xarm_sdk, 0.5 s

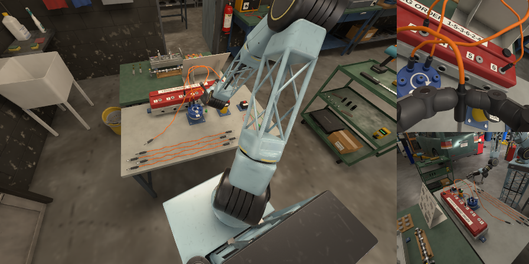R 697 -240 291, 78 -25 -57, 0 -92 39, 7, tips 0 -18 157, 30 95 176, 0 12 160, -30 95 176. Base. Camera 6 170 974, 53 -27 -81, -45 -89 0
arm.set_servo_cartesian([697.3, -240.0, 291.2, 145.4, -45.9, 26.0])
arm.set_gripper_position(38)
arm.move_thumb(0.0, -18.0, 156.9)
arm.move_index(30.3, 94.5, 176.4)
arm.move_middle(0.0, 12.0, 159.7)
arm.move_ring(-30.3, 94.9, 176.2)
base.move(0.0, 0.0, 0.0)

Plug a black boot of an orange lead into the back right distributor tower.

arm.set_servo_cartesian([779.4, -238.2, 285.7, 147.2, -78.9, 23.5])
arm.set_gripper_position(0)
arm.move_thumb(0.0, 0.4, 145.6)
arm.move_index(30.3, 94.8, 175.9)
arm.move_middle(0.0, -17.7, 138.0)
arm.move_ring(-30.3, 95.2, 176.3)
